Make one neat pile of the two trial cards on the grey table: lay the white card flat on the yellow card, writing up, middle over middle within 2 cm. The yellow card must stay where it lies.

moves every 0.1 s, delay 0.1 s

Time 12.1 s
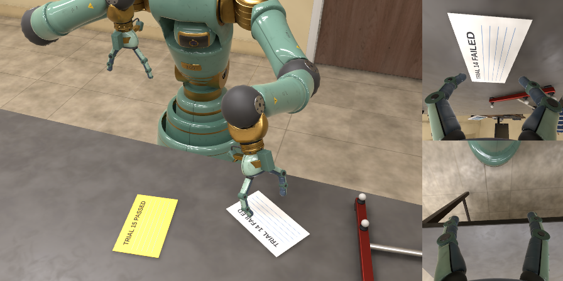C538 R459613454500600500594500466083t500450596i500549597e408597479 L527631373526591466580500561064t500538592i500463593e549607439

Le503486498
Le503486499
hold
hold
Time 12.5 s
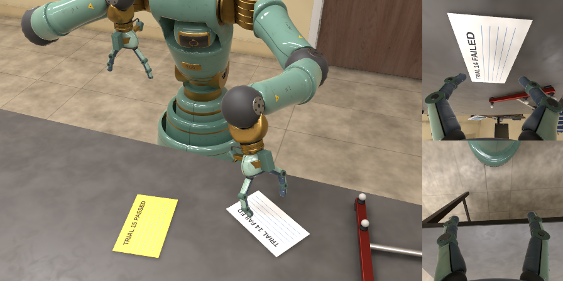C538 R459613454500600500594500466083t500450596i500549597e408597479 L527631373526591466580500561064t500538592i500463593e552602439

hold
L499509496
L499518491500501500500
L500519493
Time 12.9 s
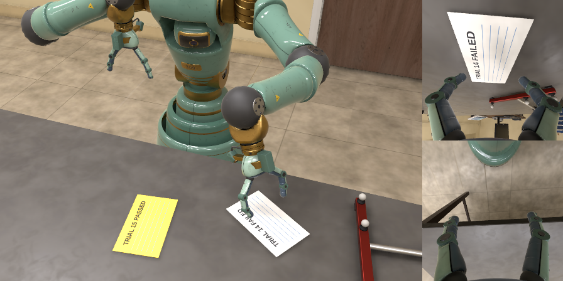C538 R459613454500600500594500466083t500450596i500549597e408597479 L527634372526591467580500560064t500538592i500463593e550603439

L500513499
L500507502
hold
hold
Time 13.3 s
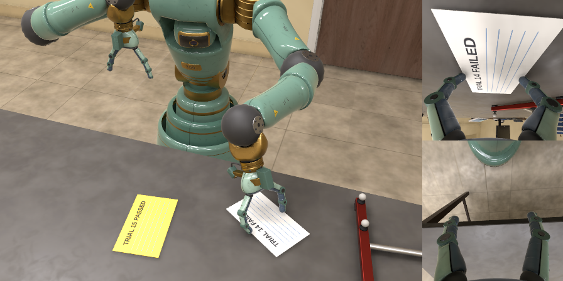C538 R459613455500600500594500466083t500450596i500549597e408597479 L527638370525591466580500560065t500538592i500462593e549604439

L499503501
L500505501t500498499i500505496
Lt500495496i500505495
Li500506496
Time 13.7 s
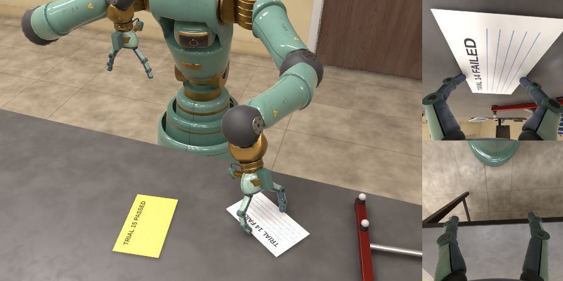C538 R459613455500600500594500466083t500450596i500549597e408597479 L527638370526590466580500560063t500538591i500464590e549605439

L499503501500500501500t500495497i500501501
Lt500497502i500504501
Lt500498503
hold
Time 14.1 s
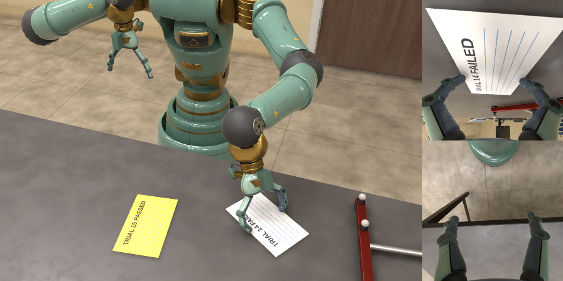C538 R459613455500600500594500466083t500450596i500549597e408597479 L527638370525591466580500560064t500538590i500464590e549605439

hold
hold
L501498502
L499492502500501501500
L492489501499504501500
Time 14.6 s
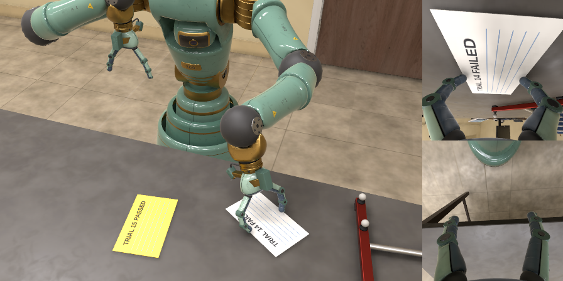C538 R459613454500600500594500466083t500450596i500549597e408597479 L526637370525591467580499560063t500538592i500464590e549604438

L483490502499508501500
L472494502499513500500
L464497501500517500500
L461498501500518500500
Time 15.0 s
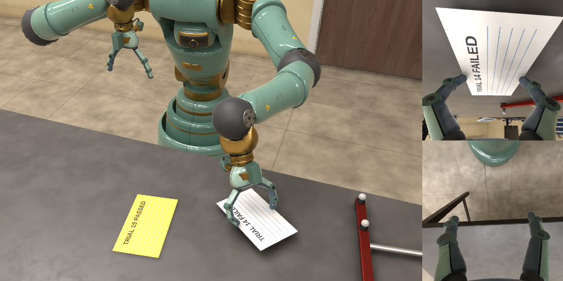C538 R459613454500600500594500466083t500450596i500549597e408597479 L515635370519591462590500545063t500538593i500464590e545604437

L461498501500518500500
L461498502500519500500
L461499502499519500500
L461499501499519500500
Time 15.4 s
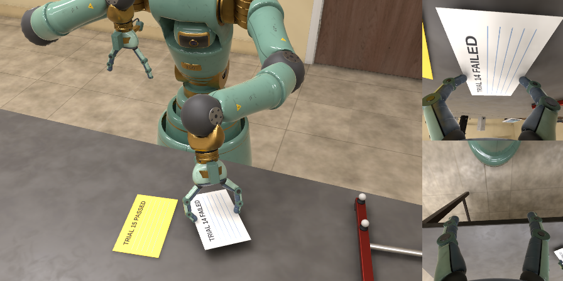C538 R459613454500600500594500466083t500450596i500549597e408597479 L499635370508591458598500519063t500538593i500464590e536603436

L461499501500519500500
L461499501500519500500
L462499501500518500500
L469501501500514500500
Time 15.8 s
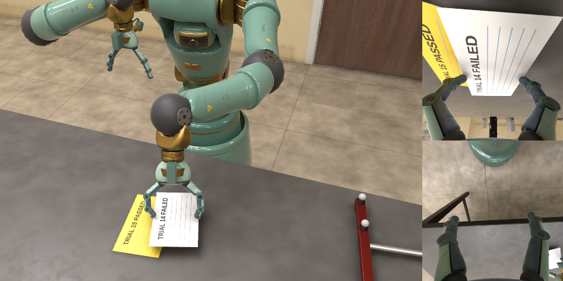C538 R459613454500600500594500466083t500450596i500549597e408597479 L484635369498591458600500494063t500538593i500464590e524602436

L478503502500510500500
L489505502500506500500
L497506502
hold
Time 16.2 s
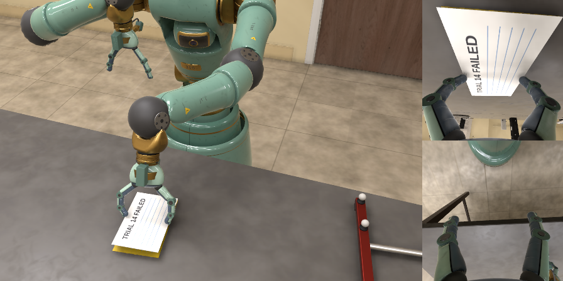C538 R459613455500600500594500466083t500450596i500549597e408597479 L475636369492591459598500481063t500538593i500464590e519602437

hold
hold
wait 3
L502499501
hold
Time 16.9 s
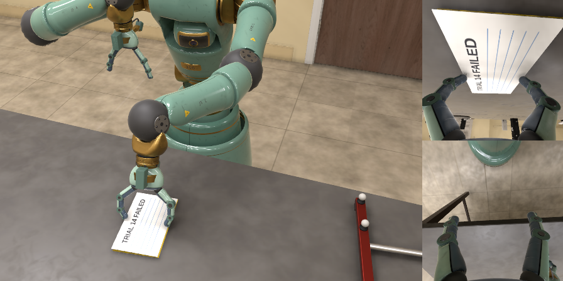C538 R459613455500600500594500466083t500450596i500549597e408597479 L476637369492591459598500481063t500538593i500464590e519602437

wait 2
Lt500499500i500502500
L501497503t500499500i500499500
L501494503t500502502i500498502
L501490503t500502501
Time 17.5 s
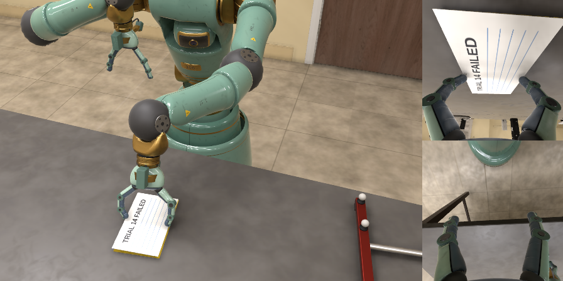C538 R459613454500600500594500466083t500450596i500549597e408597479 L476636369492591459598500481064t500538593i500464591e519602437

L502481505t500506503i500492506e503490499
L504472510t500510502i500488505e511487498
L508464518
L510462524
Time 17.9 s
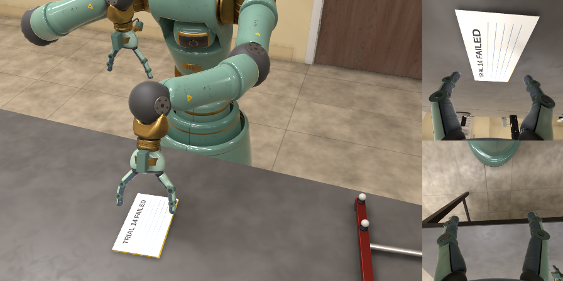C538 R459613455500600500594500466083t500450596i500549597e408597479 L478624374492591459598500481083t500549596i500451596e525598436

L511467526
L510474524
L507485515
L503494506
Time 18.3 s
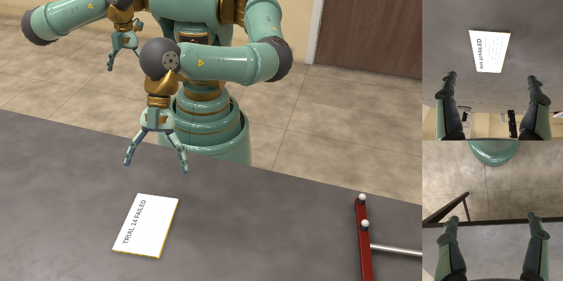C538 R459613455500600500594500466083t500450596i500549597e408597479 L481615382492591459598500481083t500550596i500450597e533595435

hold
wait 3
L499499501
hold
L499499501
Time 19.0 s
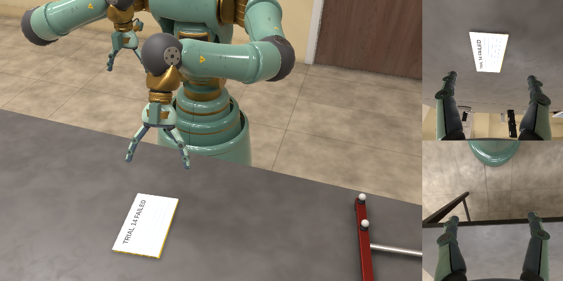C538 R459613454500600500594500466083t500450596i500549597e408597479 L481615382492591459598500481083t500550596i500450597e533595435

hold
hold
hold
hold
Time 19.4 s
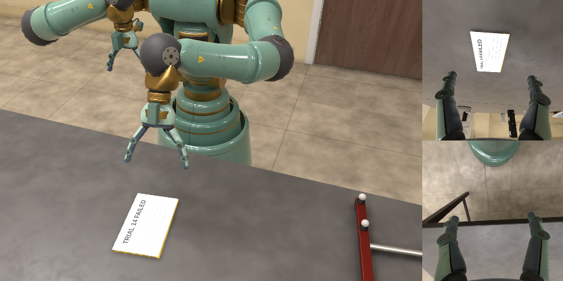C538 R459613454500600500594500466083t500450596i500549597e408597479 L481615382492591459598500481083t500550596i500450597e533595435

hold
hold
hold
hold
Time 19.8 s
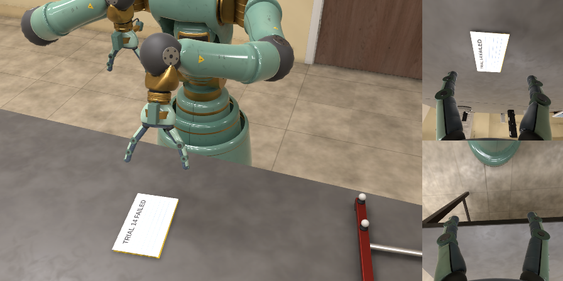C538 R459613454500600500594500466083t500450596i500549597e408597479 L481615382492591459598500481083t500550596i500450597e533595435

done
